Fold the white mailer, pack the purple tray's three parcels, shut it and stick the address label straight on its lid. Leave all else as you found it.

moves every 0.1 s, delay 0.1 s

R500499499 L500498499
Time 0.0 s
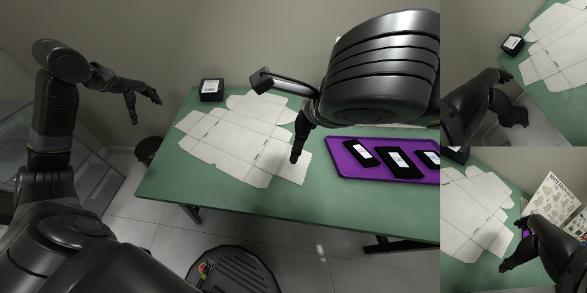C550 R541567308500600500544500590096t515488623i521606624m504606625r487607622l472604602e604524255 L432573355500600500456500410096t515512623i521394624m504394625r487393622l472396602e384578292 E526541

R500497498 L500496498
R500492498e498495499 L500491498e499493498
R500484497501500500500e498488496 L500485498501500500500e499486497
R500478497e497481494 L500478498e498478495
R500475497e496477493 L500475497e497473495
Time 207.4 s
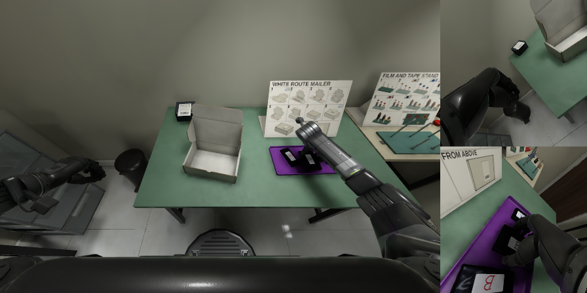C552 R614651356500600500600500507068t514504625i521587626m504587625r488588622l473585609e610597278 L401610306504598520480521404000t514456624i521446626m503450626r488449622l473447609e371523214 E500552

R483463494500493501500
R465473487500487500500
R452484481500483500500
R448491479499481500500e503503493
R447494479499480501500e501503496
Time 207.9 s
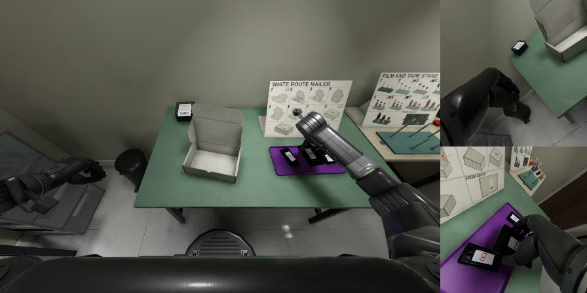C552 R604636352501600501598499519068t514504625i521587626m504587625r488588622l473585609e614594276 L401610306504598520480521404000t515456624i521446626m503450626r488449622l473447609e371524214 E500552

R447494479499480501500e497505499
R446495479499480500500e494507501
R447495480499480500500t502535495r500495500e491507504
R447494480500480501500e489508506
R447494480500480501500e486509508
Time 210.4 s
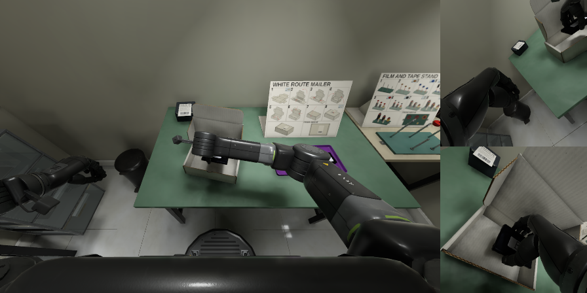C552 R492634346500600500523500597068t515504625i521587625m504587625r487588622l473585609e564592307 L402611306504598520480521404000t515456624i521446626m503450626r488449622l473447609e372524214 E500552

hold
hold
R501499501 Lt500497499
hold
R501499500 Lm501501499
hold
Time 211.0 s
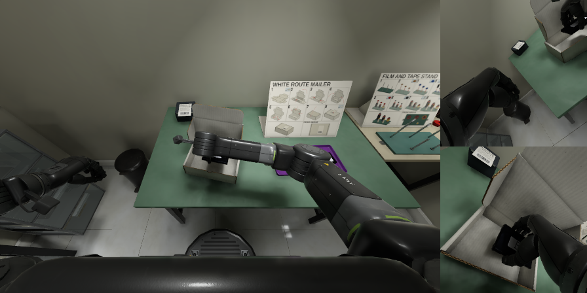C552 R492634346500600500523500597068t515504625i521587625m504587625r487588622l473585609e565592307 L402611306504598520480521404000t514456624i521446626m504450625r488449622l473447609e372524214 E500552

hold
R498510503
R495522505
R495532504
R498535502
R500534500
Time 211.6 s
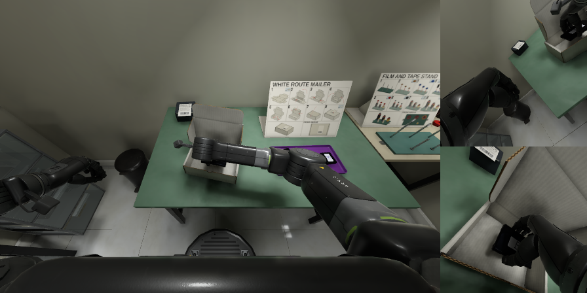C552 R490643348500600500523500597068t515504625i521587625m504587625r487588622l473585609e563595306 L402611306504598520480521404000t515456624i521446626m504449625r488449622l473447609e372524214 E500552

R501531499t500535495m501490499e497510494
R501524500
R501516500
R501508500
hold
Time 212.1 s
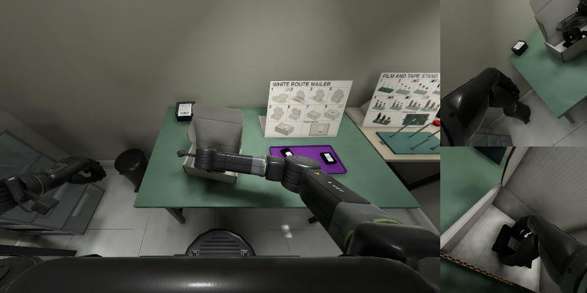C552 R490656348500600500523500597068t515504625i521587626m505587625r487588622l473585609e561599302 L402610306504598520480521404000t515456624i521446626m504449625r488449622l473447609e372524214 E500552

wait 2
Rt500518500i500489500m500495500r500497500
Rt500499500i500499500m500499500r500499500
Ri500501500m500501500r500501500l500501500
Rt500499500i500502500m500502500r500502500l500502500
Rt500499500i500503500m500503500r500503500l501500500
Ri500503500m500503500r500503500l501500500
Rt500494500i500508500m500508500r500508500l499511497
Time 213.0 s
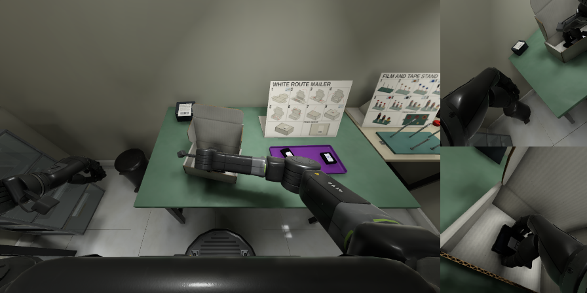C552 R490656348500600500523500597074t515501625i521590626m505590625r487590622l473586609e562600302 L402610306504598520480521404000t515456624i521446626m504449625r488449622l473447609e372524214 E500552

Rt500495500l499512496
Rt500497500
Rm499502500l500503499
R502491500
R503477499
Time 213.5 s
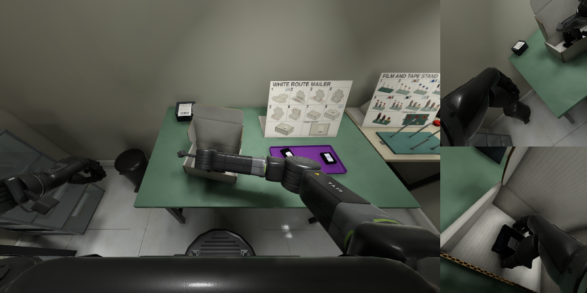C552 R490656348500600500523500597086t514496625i521597626m504597625r487597622l473596607e562600302 L402610306504598520480521404000t515456624i521446626m504449625r488449622l473447609e372524214 E500552

R503464498
R504459497e505484510
R504458494e505483511
R505459487
R506464475
